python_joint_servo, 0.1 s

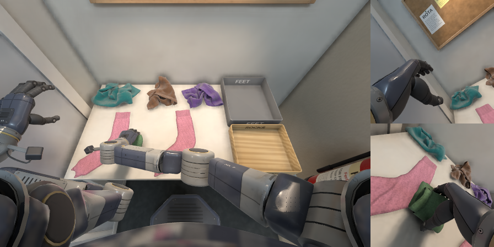R joints -54 52 -44 30 -6 -67 85, 406 275 818, 2 0 -100, 100 5 2, 95, tips 15 -8 124, 21 101 125, 4 102 126, -13 101 121, -28 101 104. L joints 23 14 49 122 66 -86 -49, 404 418 1142, 74 0 -67, -67 1 -74, 80, tips 15 1 124, 21 -95 126, 4 -94 126, -12 -95 121, -27 -92 108. Torso joints 661. Base. Head 0 58. Camera 102 2 1508, 53 0 -85, 0 -100 0
right.servo_j([-0.946, 0.899, -0.761, 0.526, -0.097, -1.177, 1.490])
right.gripper.move(0.095)
right.move_thumb(0.015, -0.008, 0.124)
right.move_index(0.021, 0.101, 0.125)
right.move_middle(0.004, 0.102, 0.126)
right.move_ring(-0.013, 0.101, 0.121)
right.move_little(-0.028, 0.101, 0.104)
left.servo_j([0.396, 0.249, 0.862, 2.133, 1.152, -1.509, -0.856])
left.gripper.move(0.080)
left.move_thumb(0.015, 0.001, 0.124)
left.move_index(0.021, -0.095, 0.126)
left.move_middle(0.004, -0.094, 0.126)
left.move_ring(-0.012, -0.095, 0.121)
left.move_little(-0.027, -0.092, 0.108)
torso.move(0.661)
base.move(0.000, 0.000, 0.000)
head.move(-0.001, 1.012)

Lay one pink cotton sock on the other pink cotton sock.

right.gripper.move(0.073)
right.move_thumb(0.015, 0.004, 0.125)
right.move_index(0.021, 0.089, 0.126)
right.move_middle(0.004, 0.090, 0.126)
right.move_ring(-0.013, 0.089, 0.121)
right.move_little(-0.028, 0.094, 0.107)
left.move_thumb(0.015, 0.000, 0.124)
left.move_index(0.021, -0.094, 0.125)
left.move_little(-0.027, -0.096, 0.106)
